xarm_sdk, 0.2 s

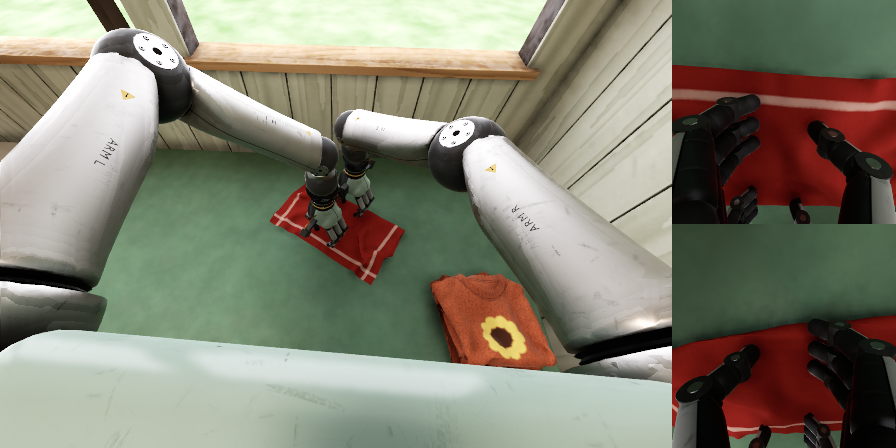R 633 -5 29, -1 0 -100, -51 -86 0, 46, tips 0 -32 145, 23 31 147, 0 31 147, -23 30 147. L 520 70 32, -1 0 -100, 52 86 -1, 46, tips 0 32 145, 23 -31 147, 0 -31 147, -23 -31 147. Base. Head 5 57. Camera 126 6 703, 53 4 -84, 8 -100 0
right.set_servo_cartesian([632.9, -4.7, 28.9, 179.9, 0.5, -30.7])
right.set_gripper_position(308)
right.move_thumb(0.0, -32.5, 145.0)
right.move_index(23.0, 30.6, 146.8)
right.move_middle(0.0, 30.9, 146.5)
right.move_ring(-23.0, 30.4, 146.8)
left.set_servo_cartesian([519.5, 69.6, 31.7, -179.7, -0.3, 148.8])
left.set_gripper_position(310)
left.move_thumb(0.0, 32.3, 144.6)
left.move_index(23.0, -30.9, 146.8)
left.move_middle(0.0, -31.4, 146.8)
left.move_ring(-23.0, -31.2, 146.6)
base.move(0.0, 0.0, 0.0)
head.move(4.5, 57.3)

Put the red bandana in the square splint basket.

right.set_servo_cartesian([633.1, -4.8, 23.7, 179.9, 0.5, -30.8])
right.set_gripper_position(311)
right.move_thumb(0.0, -32.9, 145.1)
right.move_index(23.0, 30.8, 146.8)
right.move_middle(0.0, 30.7, 146.5)
right.move_ring(-23.0, 30.6, 146.8)
left.set_servo_cartesian([519.5, 69.9, 25.8, -179.7, -0.4, 149.3])
left.set_gripper_position(311)
left.move_thumb(0.0, 32.4, 144.5)
left.move_index(23.0, -30.9, 146.9)
left.move_middle(0.0, -31.3, 146.9)
left.move_ring(-23.0, -30.9, 146.2)
base.move(-0.1, 0.0, 0.0)
head.move(4.5, 57.2)
